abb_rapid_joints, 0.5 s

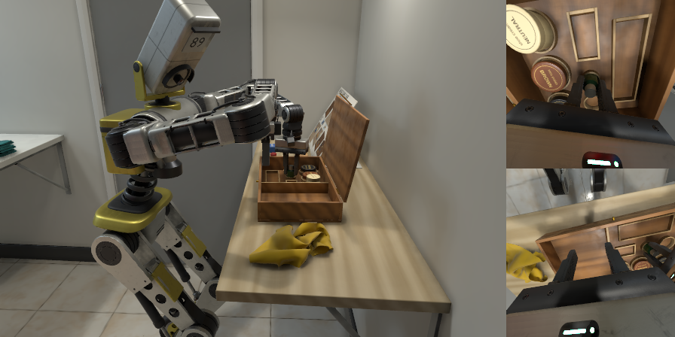R joints 103 5 -84 99 -76 94 -94, 333 61 963, 0 0 -100, -16 99 0, 52. L joints 103 59 -107 115 94 -82 134, 397 243 859, 0 0 -100, -98 19 0, 26. Torso joints 320. Base. Camera 494 -969 1311, -18 92 -34, 98 19 -1
T_ROB_R: MoveAbsJ [103.3,4.7,-84.3,98.6,-75.8,94.4,-94.1], vmax, fine, tool0;
T_ROB_R: g_MoveTo 51.9;
T_ROB_L: MoveAbsJ [103.0,58.7,-106.8,115.2,93.7,-82.0,134.5], vmax, fine, tool0;
T_ROB_L: g_MoveTo 25.5;
Set_torso [319.7];
Set_base [0.0,0.0,0.0];

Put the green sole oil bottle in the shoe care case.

T_ROB_L: MoveAbsJ [102.7,58.9,-106.9,115.2,93.4,-81.7,134.3], vmax, fine, tool0;
T_ROB_L: g_MoveTo 40.5;
Set_base [-0.1,0.0,0.0];
